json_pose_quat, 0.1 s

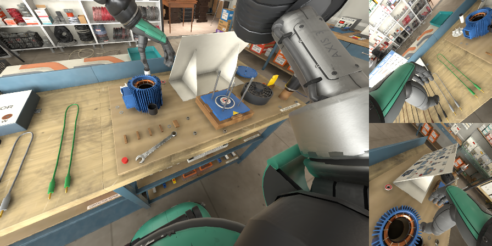R 585 -141 205, -1 0 -100, 9 -100 0, 59, tips 15 10 124, 21 84 125, 4 85 125, -12 85 122, -28 87 109. L 378 325 275, 0 0 -100, -98 18 1, 40, tips 15 -19 124, 21 -74 126, 4 -75 125, -12 -75 122, -27 -77 109. Base. Head -25 43. Camera 135 -34 415, 56 -31 -77, -41 -91 6
{"right": {"position": [0.585, -0.141, 0.205], "rotation": [0.000, 0.999, 0.045, -0.004], "gripper": 0.059, "thumb": [0.015, 0.010, 0.124], "index": [0.021, 0.084, 0.125], "middle": [0.004, 0.085, 0.125], "ring": [-0.012, 0.085, 0.122], "little": [-0.028, 0.087, 0.109]}, "left": {"position": [0.378, 0.325, 0.275], "rotation": [0.001, 0.640, -0.768, -0.002], "gripper": 0.040, "thumb": [0.015, -0.019, 0.124], "index": [0.021, -0.074, 0.126], "middle": [0.004, -0.075, 0.125], "ring": [-0.012, -0.075, 0.122], "little": [-0.027, -0.077, 0.109]}, "base": [0.000, 0.000, 0.000], "head": [-0.431, 0.749]}

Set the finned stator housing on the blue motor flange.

{"right": {"position": [0.602, -0.134, 0.189], "rotation": [-0.002, 1.000, -0.001, 0.001], "index": [0.021, 0.085, 0.125], "little": [-0.028, 0.088, 0.109]}, "left": {"thumb": [0.015, -0.019, 0.125]}}
